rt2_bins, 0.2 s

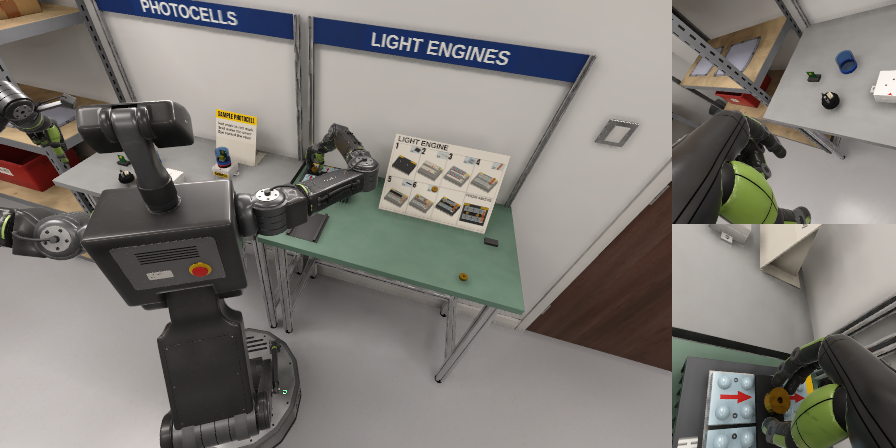R 547 -432 85, -1 0 -100, 83 56 -1, 30, tips 15 24 124, 24 69 125, 7 69 125, -10 40 66, -22 39 60. L 379 331 334, -1 0 -100, -95 -32 1, 36, tips 15 -12 124, 15 -82 125, 6 -43 74, -10 -40 66, -22 -39 59. Base. Camera -562 -219 870, 68 -20 -70, -23 -97 5

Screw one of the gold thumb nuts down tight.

0 128 128 128 128 128 192 199 128 131 128 128 124 128 128 125 128 128 128 128 128 128 128 128 128 128 128 128 128 159 128 128 128 128 128 128 128 128 128 128 128 128 128 128 128 128 128 128
